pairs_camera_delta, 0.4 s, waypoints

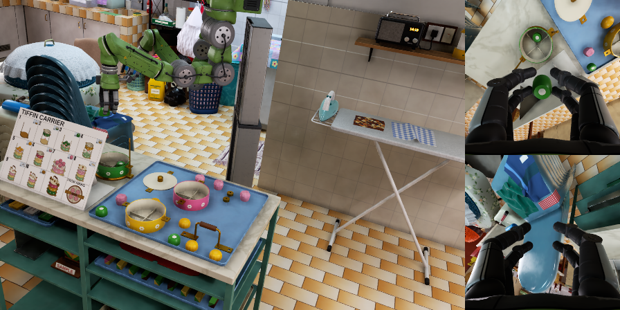R -565 -431 2195, -61 68 41, 41 71 -57, 35, tips 18 -26 147, 18 25 146, -18 25 146, -18 -26 146. L -491 -182 1623, -16 89 43, 44 46 -77, 21, tips 19 19 146, 18 -17 145, -18 -24 146, -18 23 146. Base. Camera 1761, 11 -88 -46

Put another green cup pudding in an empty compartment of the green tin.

R: position x=-1 y=+0 z=+0 grip=+1 thumb thumb_x=+0 thumb_y=+0 thumb_z=+0 index index_x=+0 index_y=+0 index_z=+0 middle middle_x=+0 middle_y=+0 middle_z=+0 ring ring_x=+0 ring_y=+0 ring_z=+0 | L: position x=-1 y=+0 z=+0 grip=-1 index index_x=+0 index_y=+0 index_z=+0 middle middle_x=+0 middle_y=+7 middle_z=-2 ring ring_x=+0 ring_y=-7 ring_z=-2 | base forward=-2 left=+2 turn_left=-2.4
